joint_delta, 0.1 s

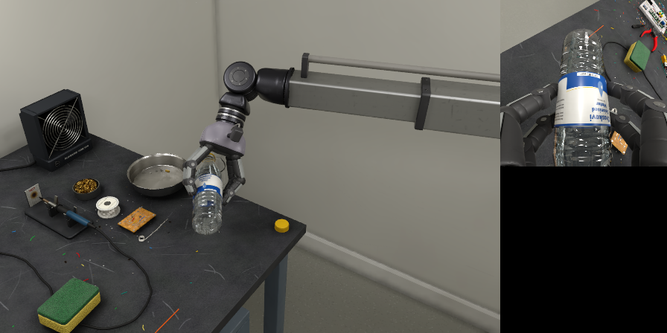R joints -64 238 236 45 -83 -34, 326 958 112, -58 41 -70, 7 89 46, 49, tips 19 -34 146, 18 31 146, -18 27 145, -18 -30 146. Torso joints 815. Camera -490 1025 745, 81 -15 -57, -19 -98 0

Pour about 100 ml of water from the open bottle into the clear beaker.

R501501501504495503485t500518496i500476493m500478493r500524493
